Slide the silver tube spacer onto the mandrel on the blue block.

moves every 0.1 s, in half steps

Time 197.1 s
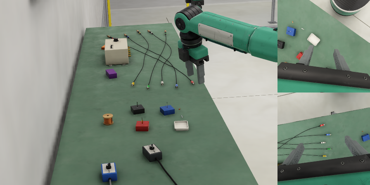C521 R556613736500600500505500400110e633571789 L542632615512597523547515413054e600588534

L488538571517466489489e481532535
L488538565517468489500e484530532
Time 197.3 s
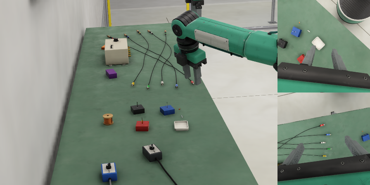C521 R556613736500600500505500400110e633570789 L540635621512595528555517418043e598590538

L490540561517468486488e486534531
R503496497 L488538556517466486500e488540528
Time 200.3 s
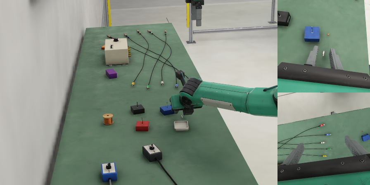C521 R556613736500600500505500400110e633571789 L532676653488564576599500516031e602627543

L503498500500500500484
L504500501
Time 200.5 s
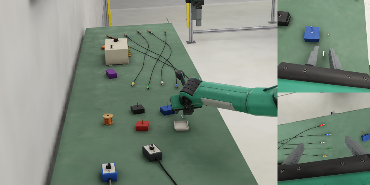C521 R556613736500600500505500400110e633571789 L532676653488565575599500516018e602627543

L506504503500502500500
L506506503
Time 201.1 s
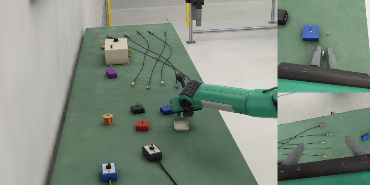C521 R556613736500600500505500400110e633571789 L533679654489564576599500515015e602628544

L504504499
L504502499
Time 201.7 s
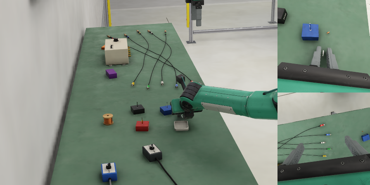C521 R556613736500600500505500400110e633571789 L533680654488564576599500515015e602630544

L503500497
L503500497
L501502499
L501504499
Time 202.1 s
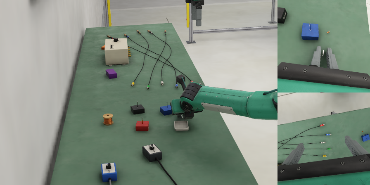C521 R556612736500600500505500400110e633571789 L533680654488564576599500515015e602630544

L501498499
hold
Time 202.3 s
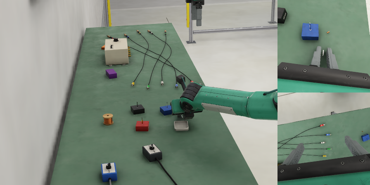C521 R556612736500600500505500400110e633571789 L533680654488564576599500515015e602630544

hold
hold
hold
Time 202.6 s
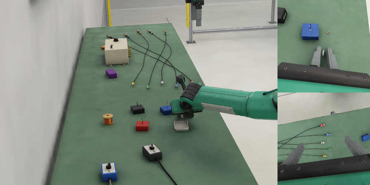C521 R556613736500600500505500400110e633571789 L533680654488564576599500515015e602630544

hold
L503498500500500500492
hold
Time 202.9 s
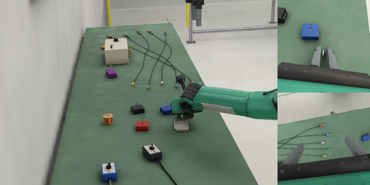C521 R556612736500600500505500400110e633571789 L533680654488564576599500515010e602630544

hold
hold
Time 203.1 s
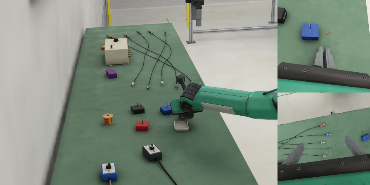C521 R556613736500600500505500400110e633571789 L533680654488564576599500515005e602630545

hold
hold
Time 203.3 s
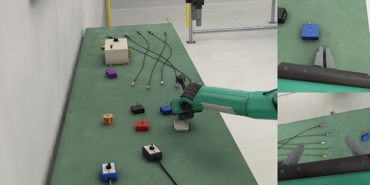C521 R556613736500600500505500400110e633571789 L533680654488564576599500515005e602630545

L503502497
L503504497500500500495
hold
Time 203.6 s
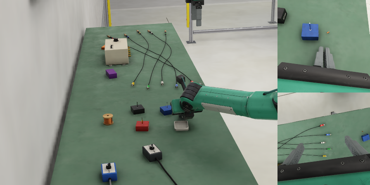C521 R556612736500600500505500400110e633571789 L533680654488564576599500515005e602630544

hold
hold
hold
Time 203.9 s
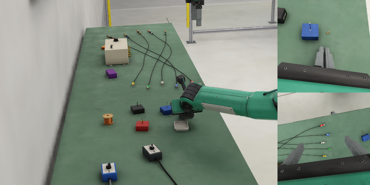C521 R556612736500600500505500400110e633571789 L533680654488564576599500515003e602630544

hold
L501488499496506504500
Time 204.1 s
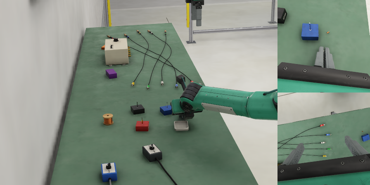C521 R556613736500600500505500400110e633571789 L533680654488564576599500515003e602630544

L501474499493512510500
L500464503489518517500
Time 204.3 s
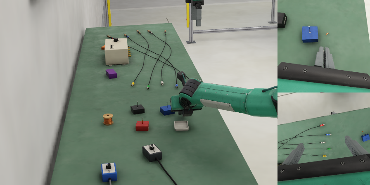C521 R556613736500600500505500400110e633571789 L533677654489566574599505510003e602628545

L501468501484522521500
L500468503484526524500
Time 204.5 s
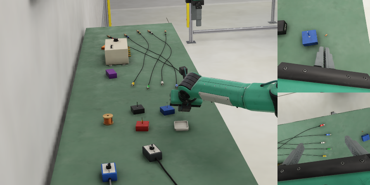C521 R556612736500600500505500400110e633571789 L533674655490570571599514500003e600625545

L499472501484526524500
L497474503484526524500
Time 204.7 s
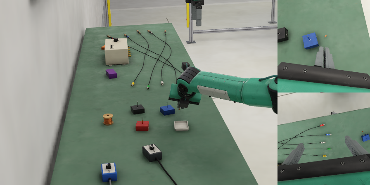C521 R556612736500600500505500400110e633571789 L532672655490573568597522490003e599622546

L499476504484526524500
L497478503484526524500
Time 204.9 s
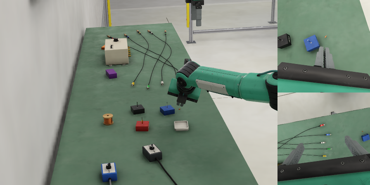C521 R556613736500600500505500400110e633571789 L532669656490576565593530479003e597619548

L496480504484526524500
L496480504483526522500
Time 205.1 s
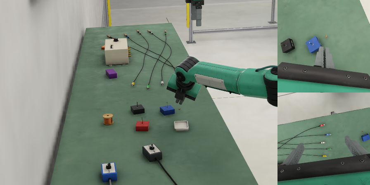C521 R556612736500600500505500400110e633571789 L531668656490579561588536468003e596616550

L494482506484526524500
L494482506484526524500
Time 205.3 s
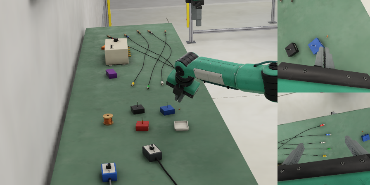C521 R556613736500600500505500400110e633571789 L530666657488581557581542458003e595614551

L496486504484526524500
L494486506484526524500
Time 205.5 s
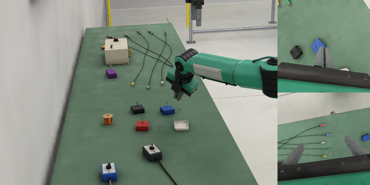C521 R556613736500600500505500400110e633571789 L529665658486583554572546448003e594611553

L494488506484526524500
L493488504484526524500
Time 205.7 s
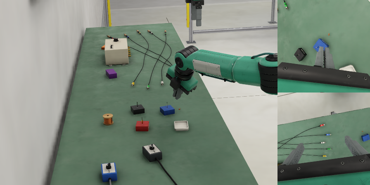C521 R556613736500600500505500400110e633571789 L528663658484585550562548439003e593609555

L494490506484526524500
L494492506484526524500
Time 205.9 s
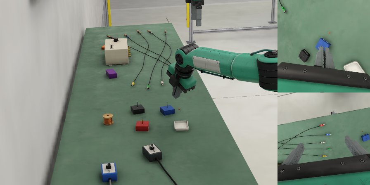C521 R556613736500600500505500400110e633571789 L528663659481586547552550430003e592607557

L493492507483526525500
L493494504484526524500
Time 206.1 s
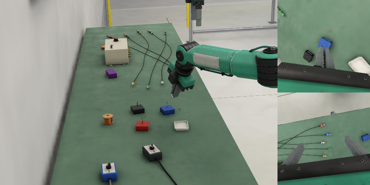C521 R556613736500600500505500400110e633571789 L527663660478587544543549424003e592605558

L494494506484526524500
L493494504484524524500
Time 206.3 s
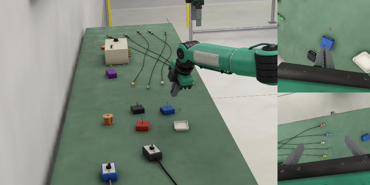C521 R556613736500600500505500400110e633571789 L526662661475587542531548418003e591604560

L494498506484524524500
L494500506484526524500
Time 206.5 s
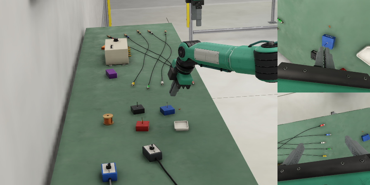C521 R556613736500600500505500400110e633571789 L525662662470587539516545412003e591602561

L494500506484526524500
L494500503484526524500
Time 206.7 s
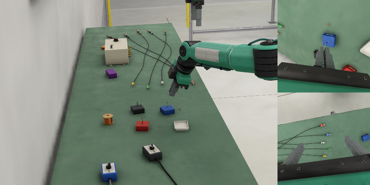C521 R556613736500600500505500400110e633571789 L524662662466587537504540408003e591601562

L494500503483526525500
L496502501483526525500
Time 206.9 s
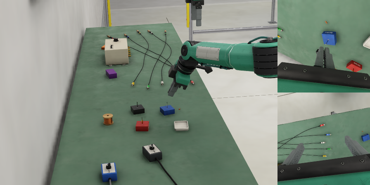C521 R556613736500600500505500400110e633571789 L523663663461585535491534406003e590600563

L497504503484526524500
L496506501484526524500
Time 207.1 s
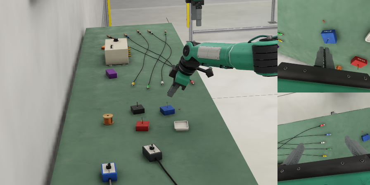C521 R556613736500600500505500400110e633571789 L523664663457584534479527406003e590599564

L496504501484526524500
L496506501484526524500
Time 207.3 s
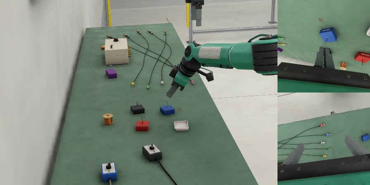C521 R556613736500600500505500400110e633571789 L522664663454582533471521407003e590598564

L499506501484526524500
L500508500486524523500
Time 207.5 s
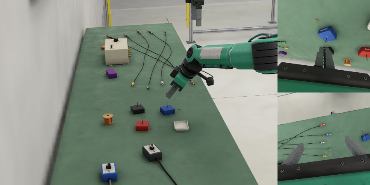C521 R556613736500600500505500400110e633571789 L521665664449580533458511410003e590598564

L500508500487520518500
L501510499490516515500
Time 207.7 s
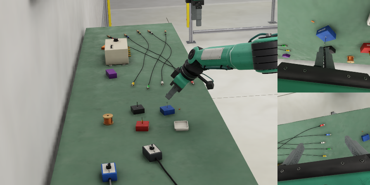C521 R556612736500600500505500400110e633571789 L521667664446578533452504413003e590598564

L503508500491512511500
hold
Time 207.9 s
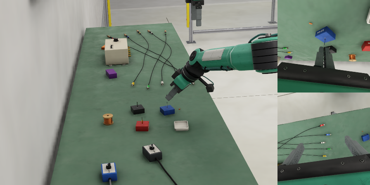C521 R556613736500600500505500400110e633571789 L521668664445577533449500414003e590598565

hold
hold
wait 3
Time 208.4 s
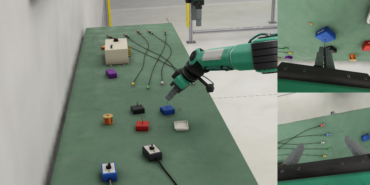C521 R556613736500600500505500400110e633571789 L521668664445577533448500414003e590598565

L503504497497502494500
L504510496493502487500
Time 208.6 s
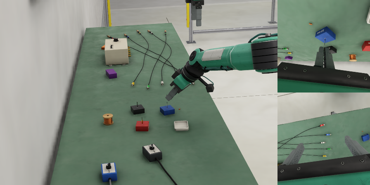C521 R556612736500600500505500400110e633571789 L521668664446578533448500415003e590598565

L503510494492500486500
L503508494493498487500e497492523
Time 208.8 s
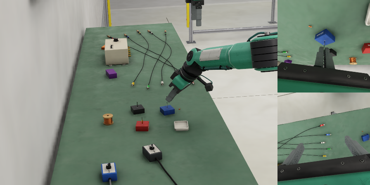C521 R556613736500600500505500400110e633571789 L521670664451582530448500415003e590597567

L503502497494500491500e497498520
hold
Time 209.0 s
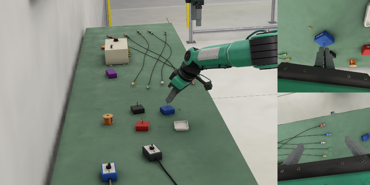C521 R556612736500600500505500400110e633570789 L521670663453584529448500415003e589596569

L503500497500500500500
hold
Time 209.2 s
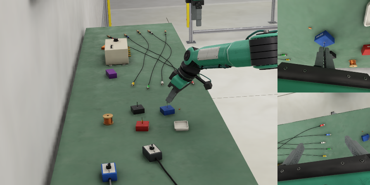C521 R556613736500600500505500400110e633570789 L521670664454584528448500415003e589596569

hold
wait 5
L501500499
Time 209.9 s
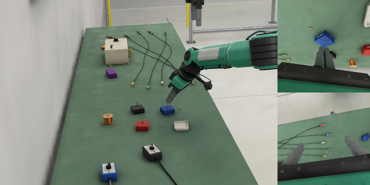C521 R556613736500600500505500400110e633570789 L521670664454584528448500415003e589597569

hold
L503502497
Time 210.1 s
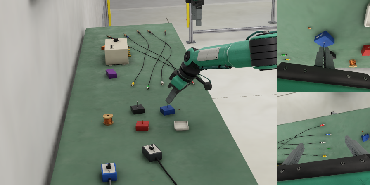C521 R556613736500600500505500400110e633570789 L521671664454584528448500415003e589597569

hold
L503502497
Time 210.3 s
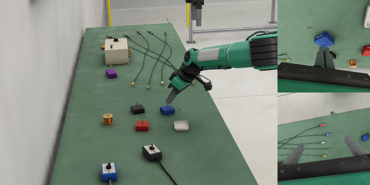C521 R556613736500600500505500400110e633570789 L521671663454584528448500415003e589597569

L503502500
L501504499
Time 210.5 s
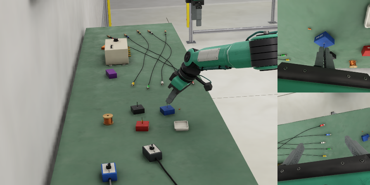C521 R556612736500600500505500400110e633570789 L521671664454584528448500415003e589597569

L501506499
L503508497
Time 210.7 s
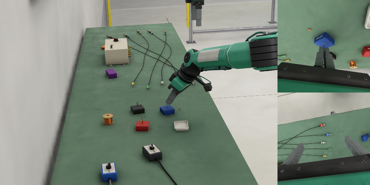C521 R556613736500600500505500400110e633570789 L521672664454584528448500415003e589598569

L503508497
L504506499
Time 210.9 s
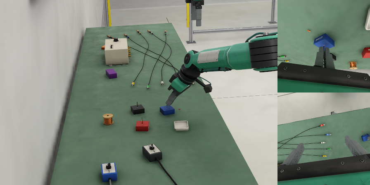C521 R556613736500600500505500400110e633570789 L521673663454584528448500415003e589598569

L504506499
L504508499
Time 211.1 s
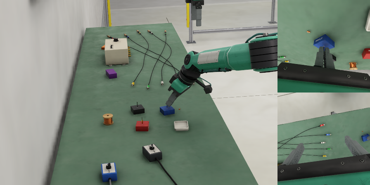C521 R556613736500600500505500400110e633570789 L521674664454584528448500415003e589599569

L501508499
L501506499
